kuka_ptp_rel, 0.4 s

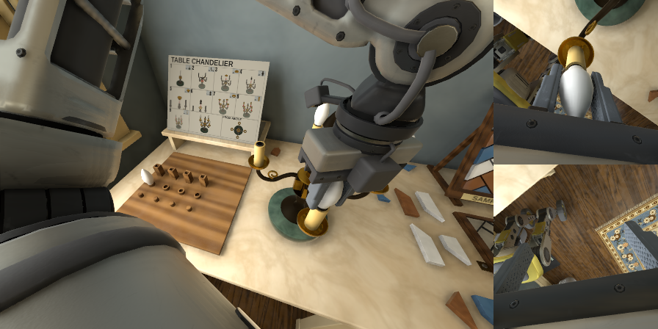R joints 24 116 14 110 129 -115 26, 250 -390 441, 0 0 -100, 0 -100 0, 110. L joints 136 20 -112 119 -52 70 128, 304 38 289, 1 1 -100, 70 -71 0, 33. Torso joints 473. Base. Head 36 44. Camera 106 49 511, 58 43 -69, 59 -80 0

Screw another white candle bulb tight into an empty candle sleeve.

R: PTP_REL {A1 0.01, A2 0.09, A3 0.09, A4 -0.22, A5 0.08, A6 -0.15, A7 -0.12}
L: PTP_REL {A1 -6.78, A2 2.15, A3 7.07, A4 0.15, A5 -5.18, A6 5.87, A7 -39.55}
L: GRIP(27.8)
SET_torso({t1 -1.3})
